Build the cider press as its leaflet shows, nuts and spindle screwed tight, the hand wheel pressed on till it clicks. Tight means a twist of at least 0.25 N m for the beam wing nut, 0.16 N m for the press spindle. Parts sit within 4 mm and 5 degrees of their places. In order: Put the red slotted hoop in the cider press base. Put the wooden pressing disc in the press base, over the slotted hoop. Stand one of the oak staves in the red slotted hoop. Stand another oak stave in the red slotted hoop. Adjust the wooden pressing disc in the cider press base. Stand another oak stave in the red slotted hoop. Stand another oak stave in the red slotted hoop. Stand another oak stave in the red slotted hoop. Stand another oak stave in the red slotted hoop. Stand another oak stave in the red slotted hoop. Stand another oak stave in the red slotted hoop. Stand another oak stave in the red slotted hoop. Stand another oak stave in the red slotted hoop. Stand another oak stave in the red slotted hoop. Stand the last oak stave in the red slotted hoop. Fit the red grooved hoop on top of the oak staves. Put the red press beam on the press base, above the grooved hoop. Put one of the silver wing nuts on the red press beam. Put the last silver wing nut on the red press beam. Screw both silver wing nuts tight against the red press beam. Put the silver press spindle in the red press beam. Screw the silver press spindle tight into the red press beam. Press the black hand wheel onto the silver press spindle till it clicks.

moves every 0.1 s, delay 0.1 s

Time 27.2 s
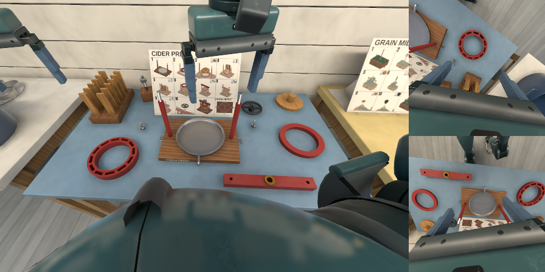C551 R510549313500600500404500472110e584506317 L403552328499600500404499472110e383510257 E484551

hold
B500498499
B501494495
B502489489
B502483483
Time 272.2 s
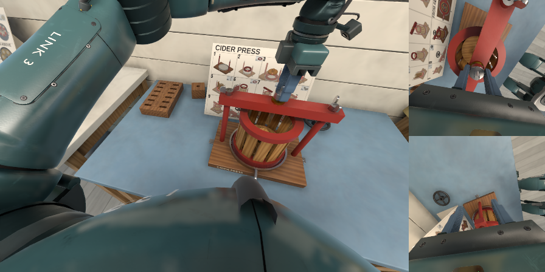C551 R612553311500600500458500409064e628511238 L551564336501600500478500402033e478513317 E514551

L499500502502557501500
L499500502502557501500
L499500502501557500500
L499500503501557500500
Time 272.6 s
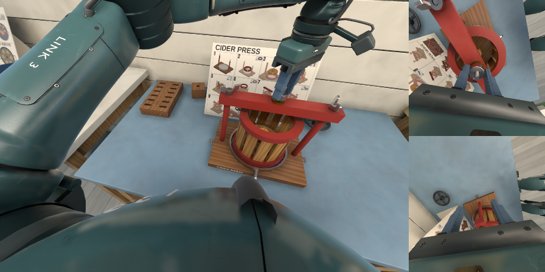C551 R612553311500600500458500409064e628511238 L551564336500600501412500453033e479515318 E514551

L499500503501557500500
L500500503501556500500
L500500503501556500500
L501500503501557500500e501501500
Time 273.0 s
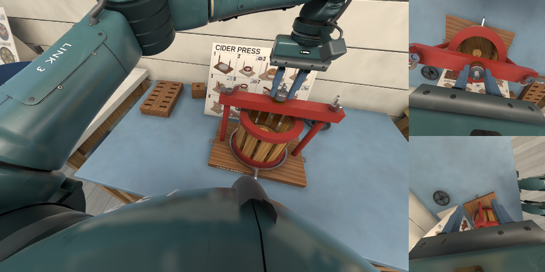C551 R612553311500600500458500409064e628511238 L551564336500600500406500535033e478518319 E514551

L501500503501557500500
L501500502501544500500
L501500502502521500500
L501500502501506500500
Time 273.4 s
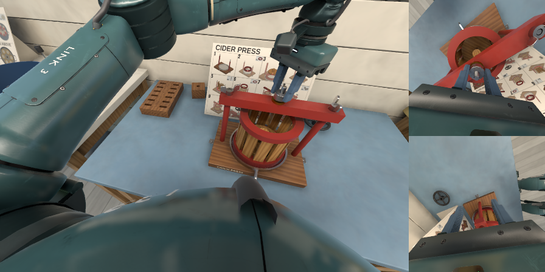C551 R612553311500600500458500409064e628511238 L551564336500600500459500591033e478519319 E514551

hold
hold
L502500502501499500510
hold
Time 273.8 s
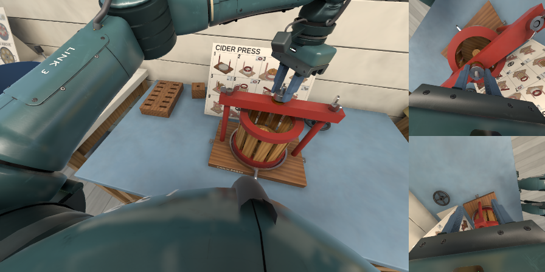C551 R612553311500600500458500409064e628511238 L551564336500600500464500593033e478519319 E514551

L501500501
hold
L500500499501487500500
L500500500500465500500
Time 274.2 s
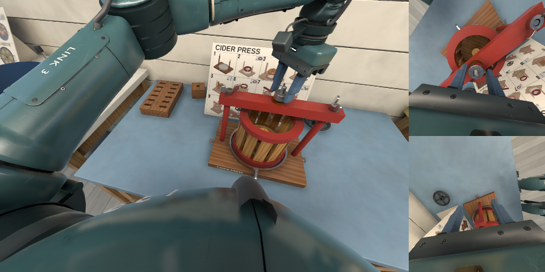C551 R612553311500600500458500409064e628511238 L551564336500600501463499593043e479519319 E514551

L500500500500449499500
L500500500500443499500
L500500500500443499500
L500500500500443499500
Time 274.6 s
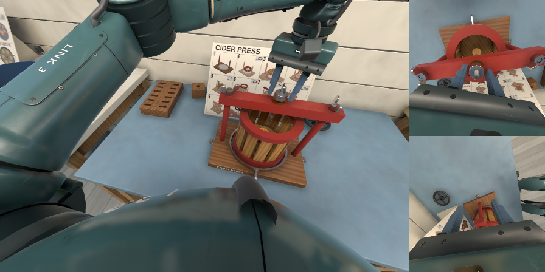C551 R612553311500600500458500409064e628511238 L551564336500600501414499550043e478518319 E514551

L500500500500443500500
L500500500500443499500
L500500500500443499500e500493498
L500500500500443499500
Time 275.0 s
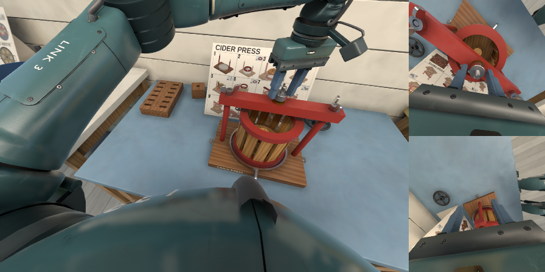C551 R612553311500600500458500409064e628511238 L551564336500600502405500468043e478516318 E514551

L500500499500443499500
L500500500499443499500
L500500501499443499500
L500500500500443500500e501491495
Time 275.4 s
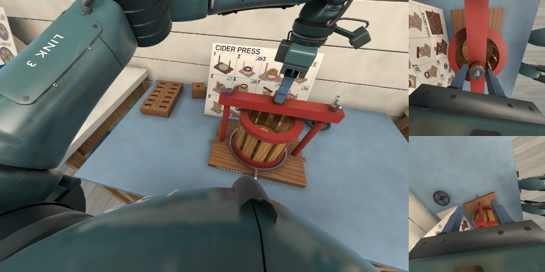C551 R612553311500600500458500409064e628511238 L551564336500600501462501407043e478513317 E514551

L500500499500443500500
L500499500500443499500
L500500500500443499500
L500500500500443500500
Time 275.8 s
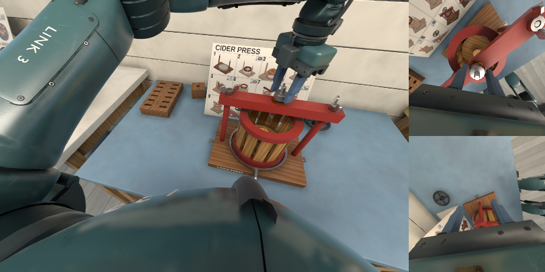C551 R612553311500600500458500409064e628511238 L551564336500600501545501411043e479510315 E514551

L500500500500443500500
L500500500500443499500
L500500500500443499500
L500500500500443500500e503489492
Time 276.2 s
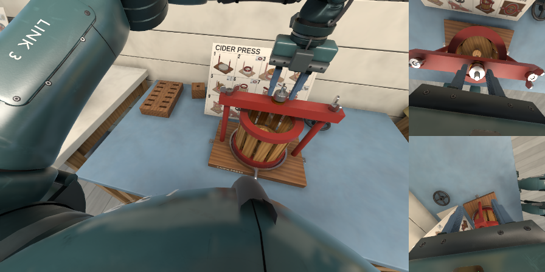C551 R612553311500600500458500409064e628511238 L551564336500600501597500476043e479507314 E514551

L500500500500456500500
L500499500500478500500
hold
L500500501
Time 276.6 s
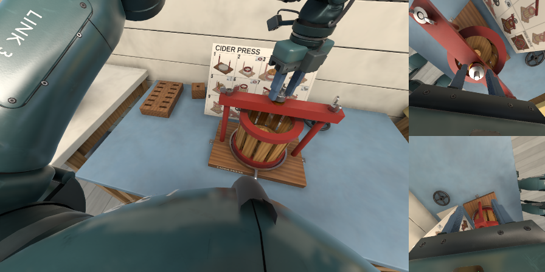C551 R612554311500600500458500409064e628511238 L551564336500600501593500537043e480504311 E514551

hold
L500500500500501500460
L500500500500500500460
L500500500500500500460
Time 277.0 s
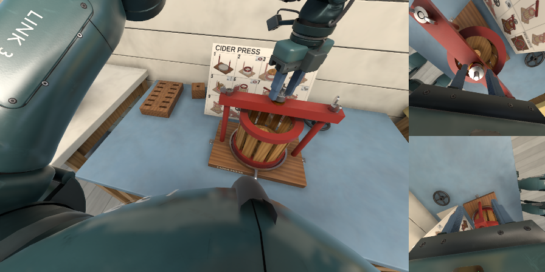C551 R612554311500600500458500409064e628511238 L551564336500600501593500537038e480504311 E514551

L500500500500500500466
hold
hold
L500500500500513500500
L500500500500536500500
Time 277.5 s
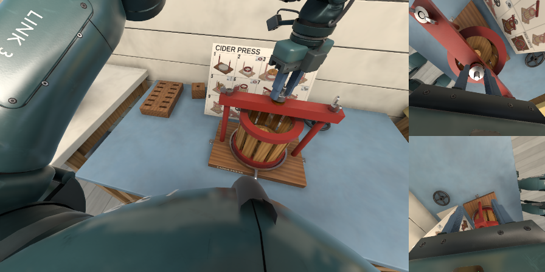C551 R612554311500600500458500409064e628511238 L551564336499600501594500535033e480504311 E514551

L500501500500552500500
L500501500500556500500
L500501500500557501500
L500500500500557501500
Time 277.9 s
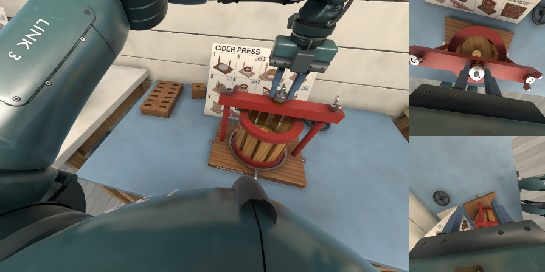C551 R612554311500600500458500409064e628511238 L551564336500600501592501461033e479507314 E514551

L499500500500557501500
L499500500501557501500
L499500500501557501500e499504502
L499500501501557501500
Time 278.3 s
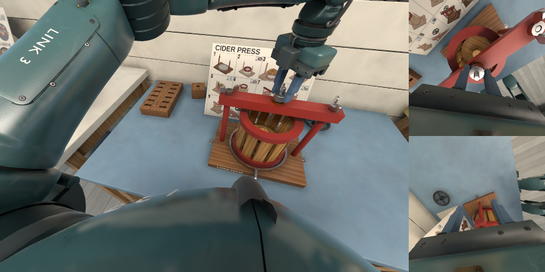C551 R612554311500600500458500409064e628511238 L551565336500600501531501405033e478511316 E514551

L498500501501558501500
L498500501501557501500
L498500502501557501500
L499500502501557501500
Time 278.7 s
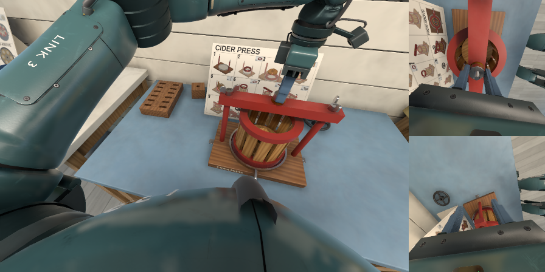C551 R612553311500600500458500409064e628511238 L551565336500600500448500414033e478514317 E514551

L499500502502557501500
L499500502502557501500
L499500503501557500500e499502501
L499500503501557500500
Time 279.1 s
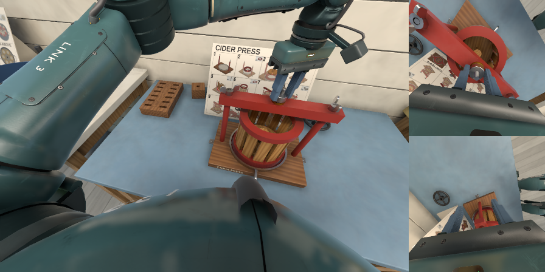C551 R612553311500600500458500409064e628511238 L551565336500600501401500483033e478517318 E514551

L500500503501548500500
L500500503501534500500
L500500503501524500500
L501500503501520500500
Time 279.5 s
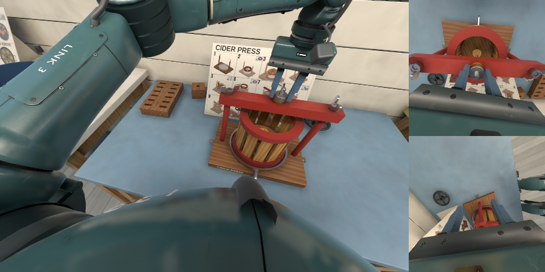C551 R612553311500600500458500409064e628511238 L551565336500600501409500541033e478518319 E514551

L501500503501519500500
L500500502501520500500
L500500501501517500500
hold
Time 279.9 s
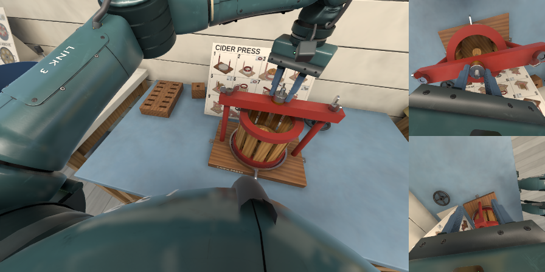C551 R612553311500600500458500409064e628511238 L551565336500600502426499567033e478519319 E514551

hold
hold
L498500500499508501500
L498500500499515501500
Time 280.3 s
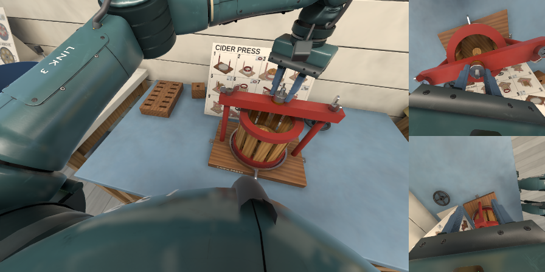C551 R612553311500600500458500409064e628511238 L551565336500600502429499571033e478519319 E514551

L499500500500518501500
L499501500501517501500
L499501500501511501500
hold
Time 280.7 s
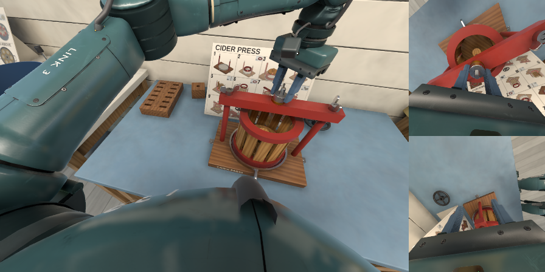C551 R612553311500600500458500409064e628511238 L551565336500600501447499585033e479520319 E514551

L499501501500502500500
hold
hold
L499501501500500500510
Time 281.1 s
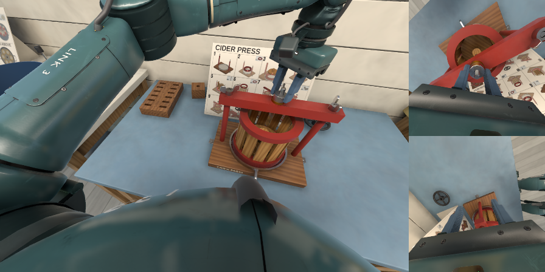C551 R612553311500600500458500409064e628511238 L551565336500600501449499586033e478520319 E514551

hold
hold
hold
L501499499500498500500
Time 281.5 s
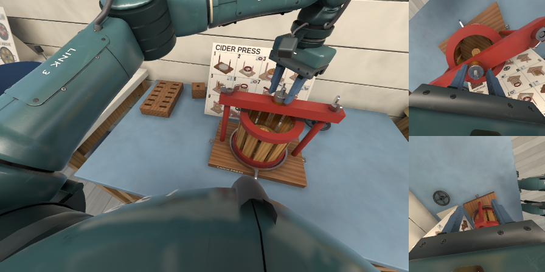C551 R612553311500600500458500409064e628511238 L551565336500600501449499586043e478520319 E514551

L500500499500486500500
L500500500500472500500
L500500500500466500500
L500500500500468500500
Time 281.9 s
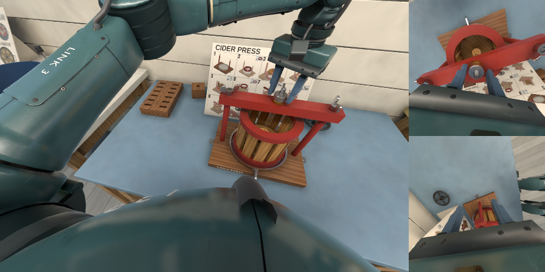C551 R612553311500600500458500409064e628511238 L551565336500600501427499568043e478519319 E514551

L500500500500480500500
hold
hold
hold
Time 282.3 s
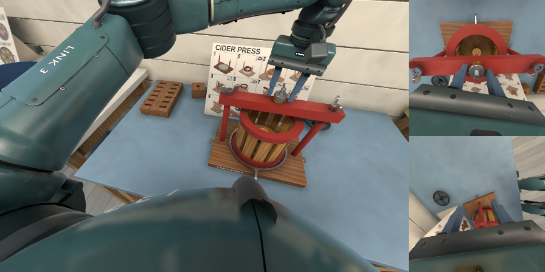C551 R612553311500600500458500409064e628511238 L551565336500600502413499549043e478519319 E514551

L500500499500500500460
L500500499500500500460
L500500500500500500460
L500500501500500500467
hold
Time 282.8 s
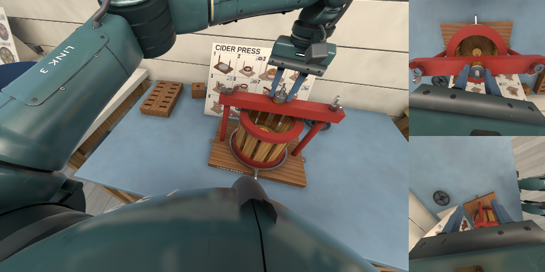C551 R612553311500600500458500409064e628511238 L551565336500600501413499549033e478519319 E514551

hold
L500500501500504500500
L500500501500510500500
L500500501500516500500
L499500500500518500500
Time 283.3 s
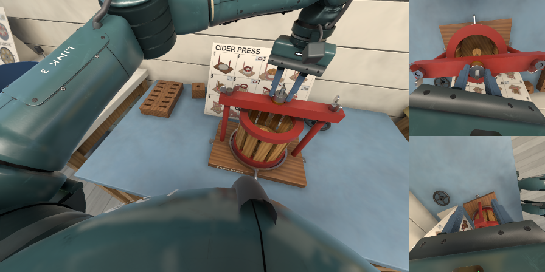C551 R612553311500600500458500409064e628511238 L551565336500600501417499556033e478519319 E514551

L499500499500515500500
hold
hold
hold
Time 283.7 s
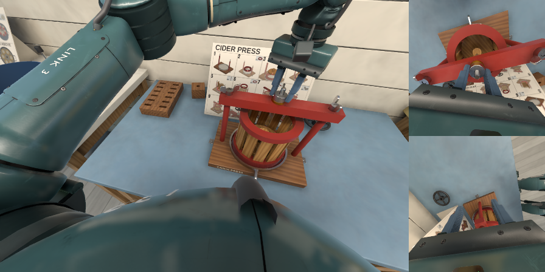C551 R612553311500600500458500409064e628511238 L551565336501600501427499568033e478519319 E514551

L499500500500501501510
hold
hold
hold
L500500500500487500500
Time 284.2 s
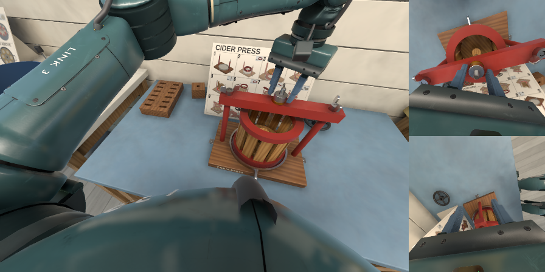C551 R612553311500600500458500409064e628511238 L551565336500600501427499569043e478519319 E514551

L500500500500464500500e499494498
L500500500500448499500
L500500500500443499500
L500500500500442499500
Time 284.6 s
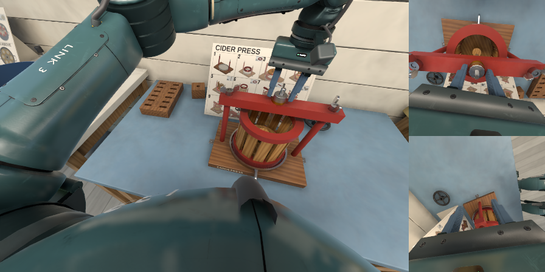C551 R612553311500600500458500409064e628511238 L551565336500600502404499529043e478518319 E514551

L500500500500441499500
L500500499499442499500
L500500500499442499500
L500500501500442500500
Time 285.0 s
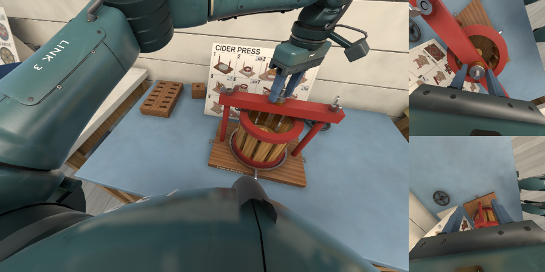C551 R612553311500600500458500409064e628511238 L551565336500600501416501446043e478516318 E514551

L500500500500442500500e501491496
L500500500500442499500
L500500500500442499500
L500500500500455500500
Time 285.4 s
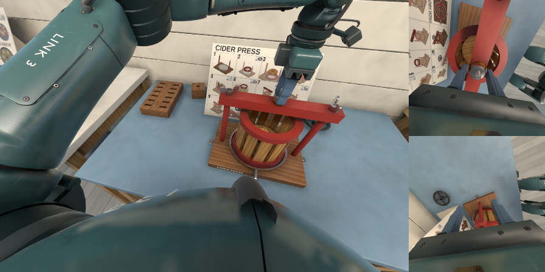C551 R612553311500600500458500409064e628511238 L551565336500600501487501401043e478513317 E514551

L500500500500478500500
hold
hold
hold
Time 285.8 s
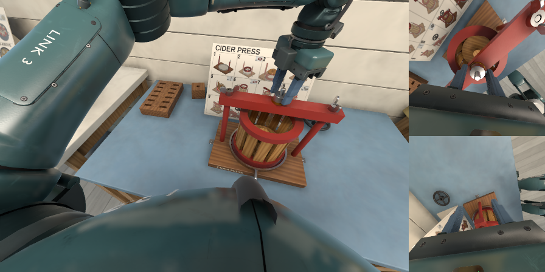C551 R612554311500600500458500409064e628511238 L551565336500600501529501404043e479512316 E514551

L500500500500500500460
L500500500500500500460
L500500500500500500460
hold
